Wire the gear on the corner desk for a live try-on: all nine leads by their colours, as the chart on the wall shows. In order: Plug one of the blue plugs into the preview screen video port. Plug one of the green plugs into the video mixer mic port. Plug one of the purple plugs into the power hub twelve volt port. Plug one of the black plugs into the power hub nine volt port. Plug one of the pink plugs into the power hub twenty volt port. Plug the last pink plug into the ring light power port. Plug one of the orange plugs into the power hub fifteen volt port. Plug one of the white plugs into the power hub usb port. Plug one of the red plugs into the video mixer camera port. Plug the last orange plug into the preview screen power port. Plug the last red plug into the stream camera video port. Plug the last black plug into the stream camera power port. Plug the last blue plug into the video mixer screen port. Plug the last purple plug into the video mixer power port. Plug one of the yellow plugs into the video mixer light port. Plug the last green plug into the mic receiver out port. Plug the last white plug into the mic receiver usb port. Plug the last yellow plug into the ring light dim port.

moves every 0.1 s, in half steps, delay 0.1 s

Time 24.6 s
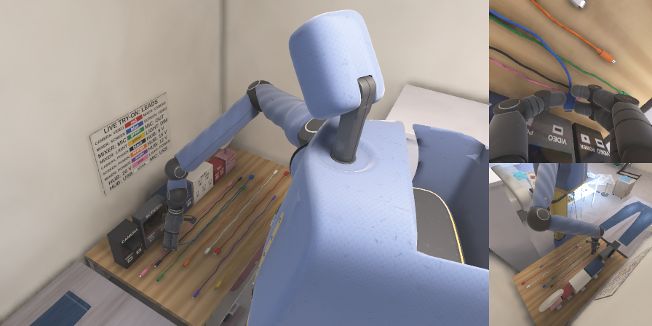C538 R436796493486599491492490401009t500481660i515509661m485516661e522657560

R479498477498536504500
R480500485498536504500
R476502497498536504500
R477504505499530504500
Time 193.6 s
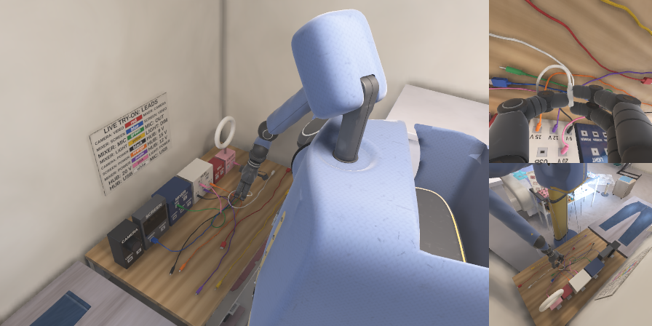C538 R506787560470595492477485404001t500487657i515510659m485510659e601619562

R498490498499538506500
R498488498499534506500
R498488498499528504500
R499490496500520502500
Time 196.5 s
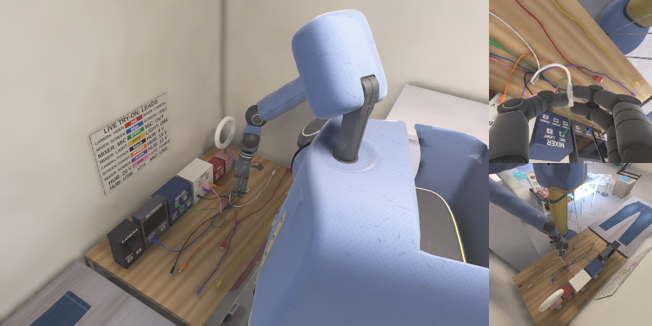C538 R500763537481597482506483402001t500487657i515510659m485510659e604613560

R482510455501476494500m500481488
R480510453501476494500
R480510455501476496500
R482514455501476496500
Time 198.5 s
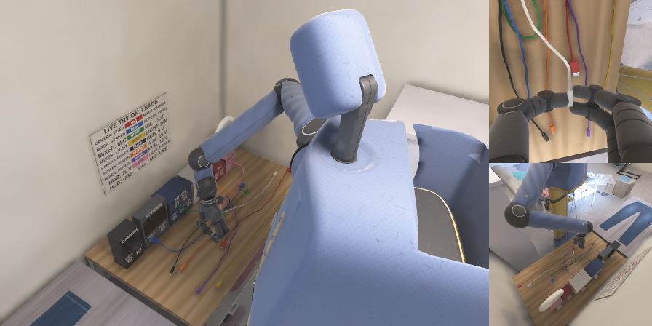C538 R479788495512598487580483442000t500487657i515510659m485509659e548656564

R464548435504486501500e421552474
R461552428502492500500
R462548435
R473542444
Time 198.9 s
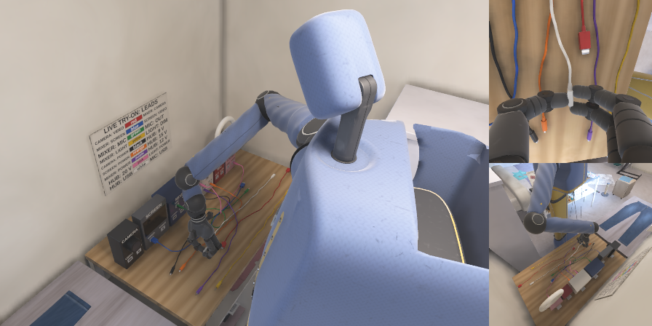C538 R470800480514598489584483449000t500487657i515510659m485509659e528670557

R479534457
R489520472
R496506487
hold
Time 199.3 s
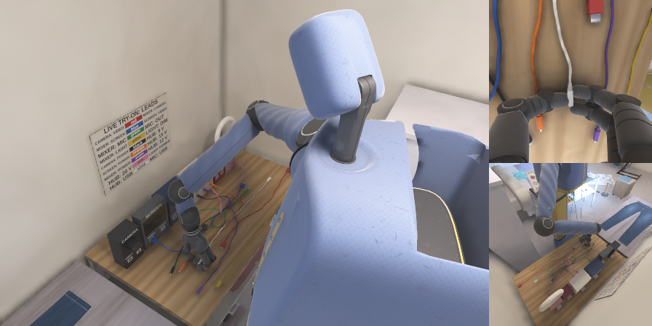C538 R467805475514599490584483449000t500487657i515510659m485509659e523675554

hold
hold
R500500498501500504500t500510495i500490495m500490495
R502502496503500506500t500501500i500499500m500499500
R504500497503500504500t500499500i500501500m500501500
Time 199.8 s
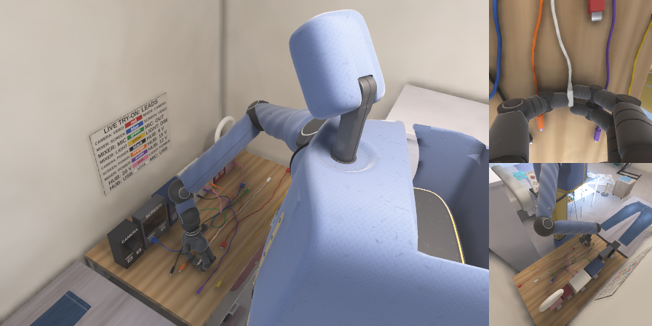C538 R466806474512599490585484449001t500487657i515510659m485509659e523675554

Rt500498499i500503499m500502499
R500496498503498504500t500497499i500503499m500503499
R502496498507496511500t500492501i500508500m500510500
R502496496506496513500t500485501i500514500m500516500
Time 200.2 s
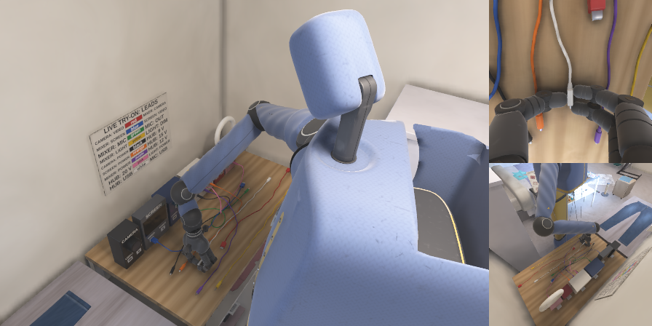C538 R466806474508599493586489450008t500483658i515514659m485513659e525675554

R504496497507496511500t500488502i500512501m500513501
R502496498505498507500t500495500i500507501m500507500
hold
hold
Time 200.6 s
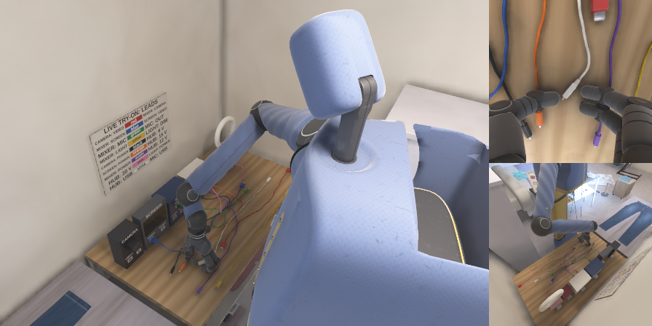C538 R467806474502600497587497451033t500471659i515526660m485526660e527675555

hold
hold
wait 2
R502482496t500506500i500495500m500495500
R502468498500502500500
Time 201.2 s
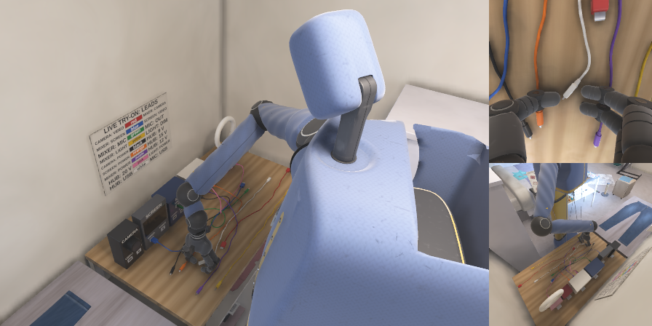C538 R467805474502600497587497451030t500473659i515525660m485526660e527675555

R502468500500516500500i500495500
R504478501500530500500t500501499i500498499m500499499
R506486503500536500500t500508496i500493497m500493497
R508492503502538500500t500500499i500498499m500498499
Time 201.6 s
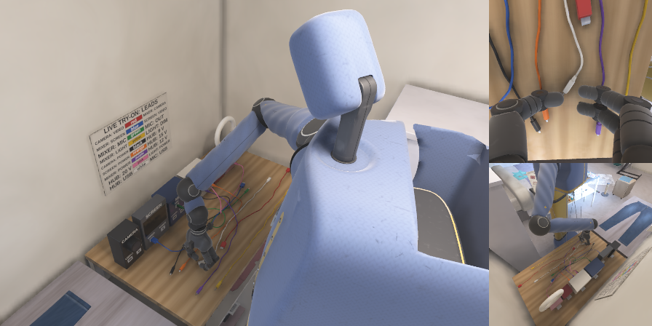C538 R467800475501600496579497439021t500478658i515521660m485522659e528673556

R508496503502538500500t500507497i500492498m500493498e511494506
R506496501500538500500t500497503i500502502m500502502
R504494501500538500500t500498502
R506494501500538500500
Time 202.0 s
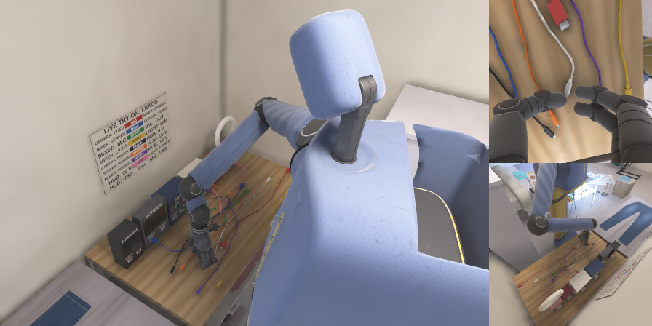C538 R468799476500600497559497419013t500481657i515517659m485518659e530672557

R506494503500538500500
R506494503500538500500
R506496503502538500500
R508496501502538500500
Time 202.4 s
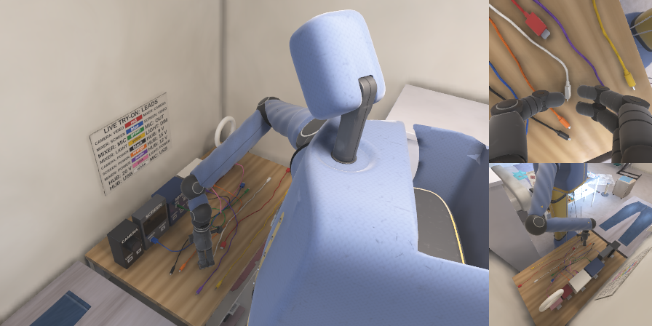C538 R469799477499600497533497406018t500479658i515519660m485520660e533673557

R508496501500538500500
R506496503500538500500
R504496502500536500500
R506496501500536500500e508494503
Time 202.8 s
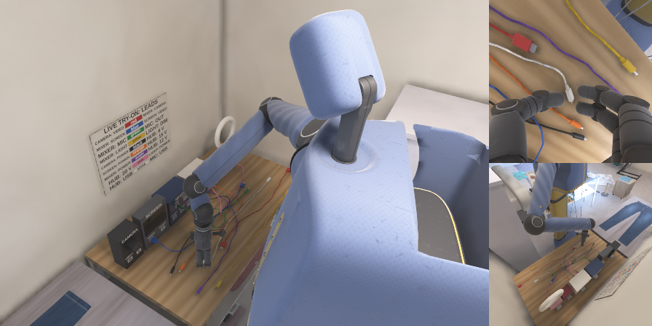C538 R470798478499600498502498400018t500479658i515519660m485520660e536673558

R506496501502538500500
R506496501502538500500
R506496501500538500500
R506496503500538500500
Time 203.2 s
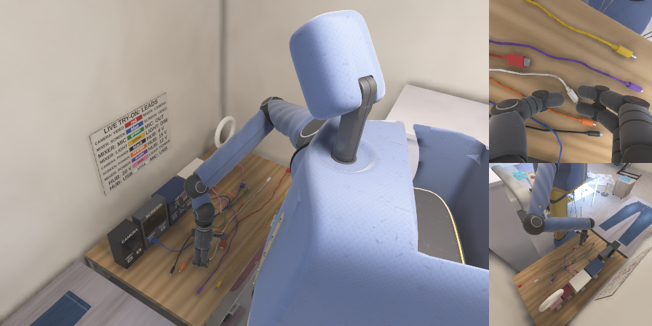C538 R472798479498600499474499403018t500479658i515519660m485520660e537673558

R506498503500536500500
R506498501500536500500
R506496503500538500500
R506496503500538500500
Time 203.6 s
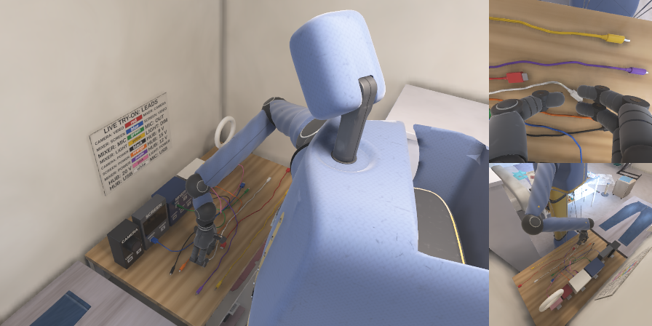C538 R473798479498600499451499413018t500479658i515519660m485520660e538673558

R506498503500538500500
R506498501500538500500e506496501
R506498501500538500500
R506498501500538500500
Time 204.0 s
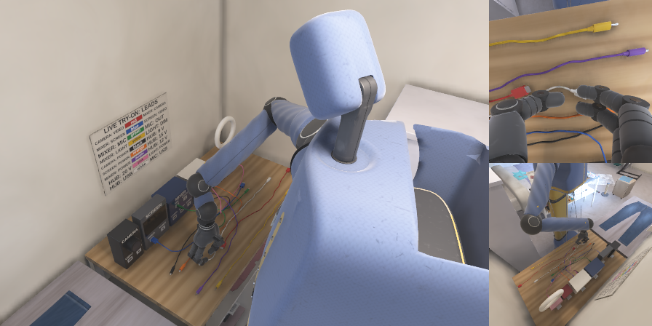C538 R473798480498600500429499430018t500479658i515519660m485520660e539673558

R508498503500536498500
R506498503500536498500
R504498502500538500500
R506498501500538500500
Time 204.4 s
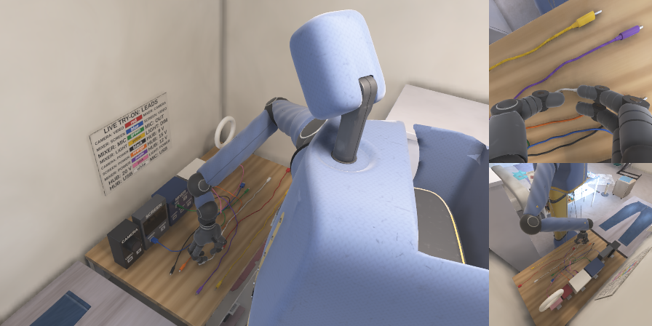C538 R475798481499600500410499456018t500479658i515519660m485520660e541673558

R506498501500538500500
R506500501500538500500
R506500503500538500500
R506498503500536500500e506492503
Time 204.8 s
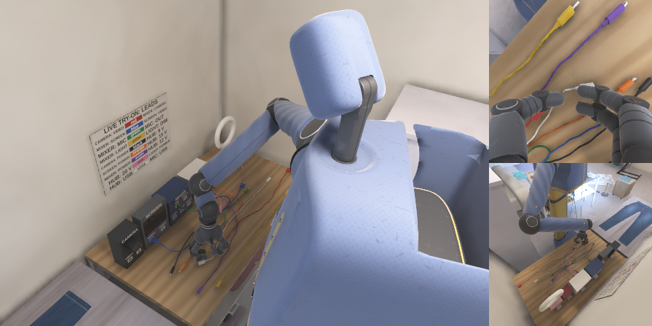C538 R476799482499600500402500480018t500479658i515519660m485520660e542674558

R506498501500536500500
R506500501500538500500
R508500501500538498500
R506498503500538498500
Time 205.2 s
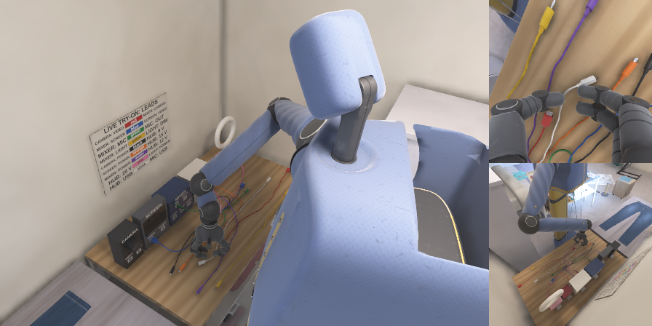C538 R477799483500600500400500507018t500479658i515519660m485520660e543673558

R504500502500538500500
R506500503500538500500
R508500503500538500500
R506500503500536500500
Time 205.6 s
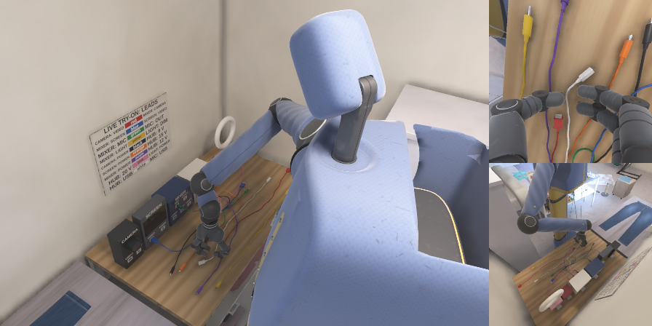C538 R478800484501600500406501535018t500479658i515519660m485520660e545674558

R506500501500532500500
R504498501500528500500
R502498500500520500500
R502498500500512500500
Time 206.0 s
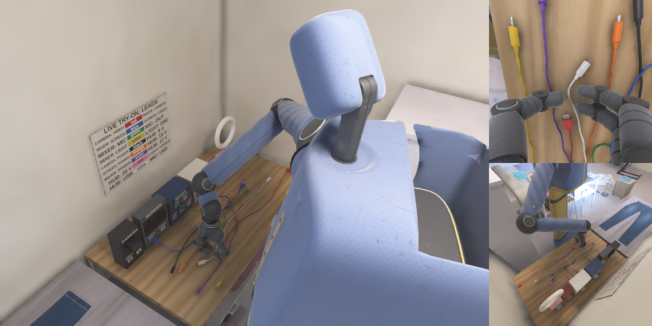C538 R478800485501600500418501557018t500479658i515519660m485520660e547674558

R502498498500506500500
hold
hold
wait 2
R502514498
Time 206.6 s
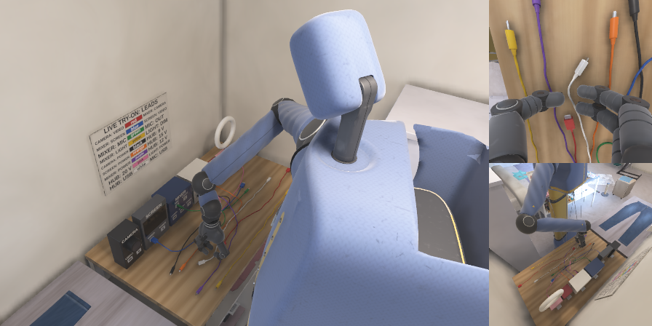C538 R479800485501600500419501559018t500479658i515519660m485520660e547674558

R504528499
R504530497e500506498
R500520498
R498510498
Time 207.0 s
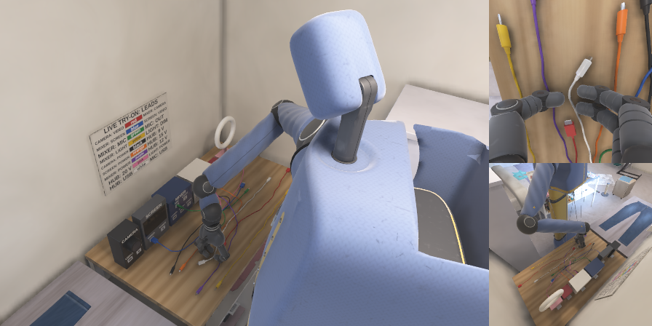C538 R479805485501600500419501559018t500479658i515519660m485520660e547676558

hold
hold
R502496496t500506500i500495500m500495500
hold
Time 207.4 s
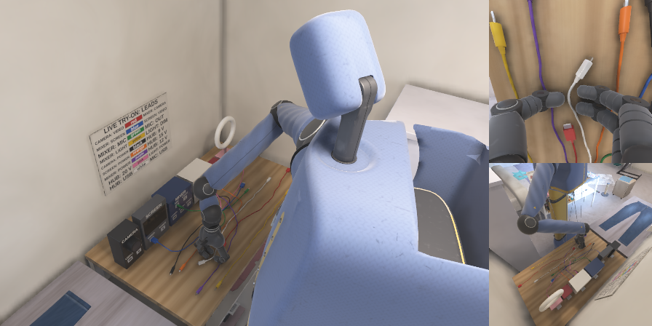C538 R479807485501600500419501559018t500479658i515520660m485520660e546676558

Ri500495500
R500498498t500503500i500495500m500495500
Rt500502500i500495500m500495500
Rt500503500i500495500
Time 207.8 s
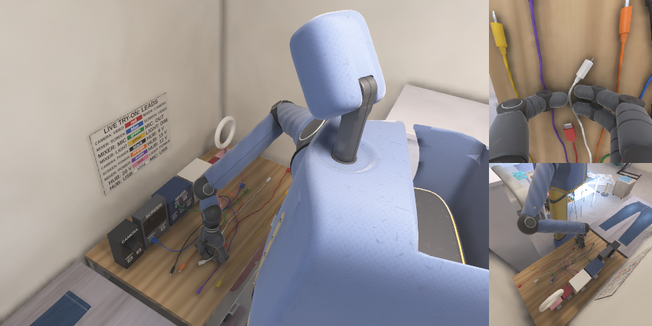C538 R479806485501600500419501559007t500485658i515514660m485515660e546676558

Rt500504500i500495500m500495500
Rt500504500i500495500m500495500
Rt500504500i500495500m500495500
Rt500505500i500495500m500495500
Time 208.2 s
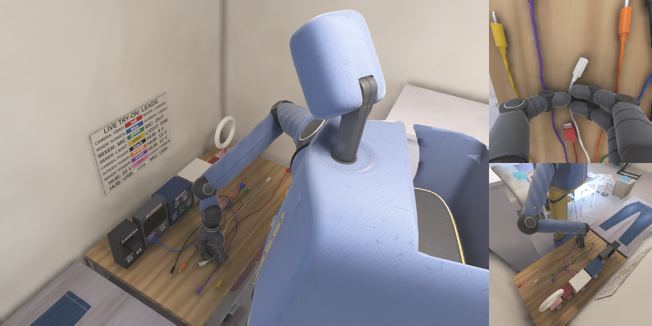C538 R479806485501600500419501559000t500488659i515509660m485509660e546676558

Ri500494500m500494500
Rt500501499i500498499m500499499
Rt500510493i500491494m500492494
Rt500519486i500484489m500485489
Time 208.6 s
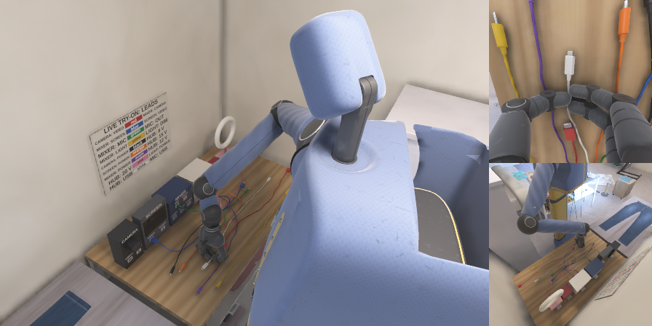C538 R479806485501600500419501559000t500489660i515507662m485507661e546676558

Rt500524482i500480486m500480487
hold
Ri500480487
hold
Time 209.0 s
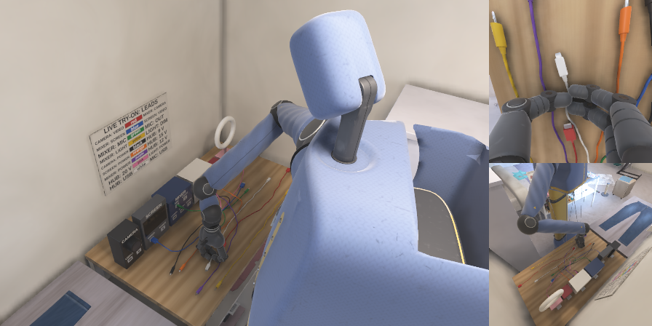C538 R479806485501600500419501559000t500491659i515506660m485505659e546676558

hold
Rt500522483m500483489
R502496498t500514488i500488491m500490492
Rt500499497i500503497m500505498
Rt500488500i500514500m500515501
Rt500485501i500516501m500517502
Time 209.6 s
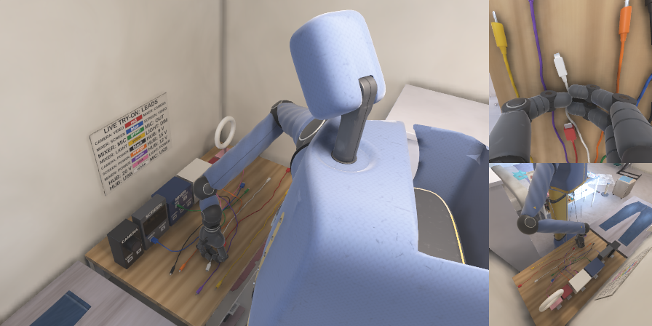C538 R479806485501600500419501559000t500491658i515507659m485506658e546676558

R500494498t500485502i500515502m500516503
R500484498t500494501i500506501m500506501
R500472498t500499500
R502468498i500499500
